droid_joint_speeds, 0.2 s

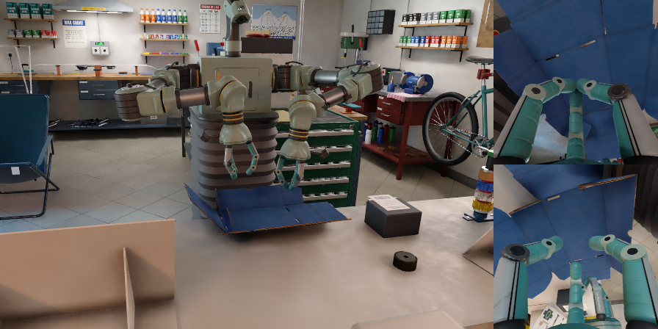R joints 83 29 -80 110 122 -111 -19, 458 -72 1016, 3 12 -99, -72 69 6, 40, tips 0 -28 147, 25 14 146, -24 14 147. L joints 97 30 -110 111 112 -77 -67, 456 95 959, 2 -11 -99, 98 20 -1, 2, tips 0 10 145, 7 -4 144, -8 -4 144. Torso joints 425. Base. Camera 1543 -328 1393, -92 24 -30, 24 97 2

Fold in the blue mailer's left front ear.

[-0.48, -0.36, -0.03, -0.49, -0.38, -0.24, -0.70, 0.72, 0.000, 0.000, 0.000, 0.000, 0.000, 0.000, 0.000, 0.000, 0.000, -0.08, 1.17, 0.04, 0.82, -0.44, 0.39, 0.35, 1.00, 0.000, -0.020, -0.010, -0.029, 0.018, -0.021, 0.029, 0.016, -0.021, 0.000, 0.000, 0.000, 0.00]
